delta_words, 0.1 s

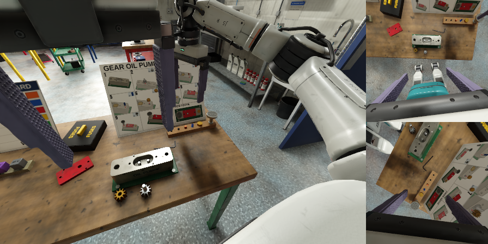R 16 252 477, 0 100 0, -66 0 75, 128. L -87 141 134, 0 100 0, 88 0 47, 128. Base. Camera 465, 0 65 76, 100 0 0

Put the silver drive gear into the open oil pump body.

R right 1 down 1 tipaway 0 L left 1 down 2 away 1 ccw 1 B500500500
